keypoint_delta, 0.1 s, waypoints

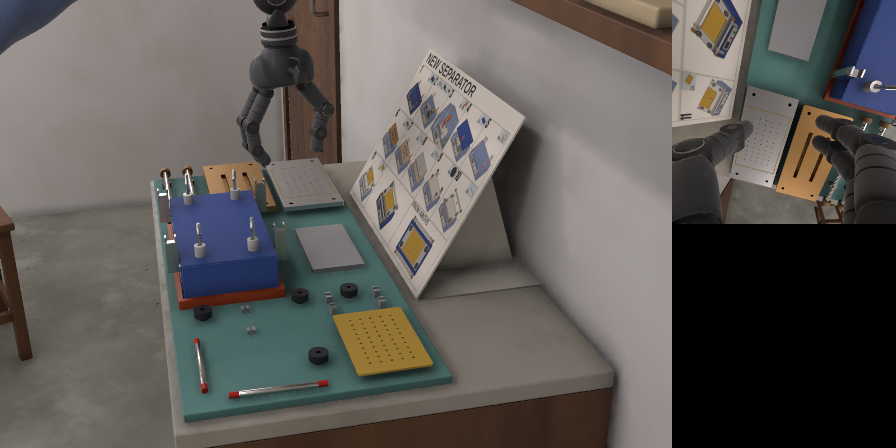R -92 525 1508, 4 100 -2, -91 3 -42, 80, tips 0 -52 177, 15 51 178, -15 50 178. Base. Camera 650, -1 41 91, 100 2 0

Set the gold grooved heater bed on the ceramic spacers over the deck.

R502516526501498496504502511t500500500i500500500m500500500 B500500500
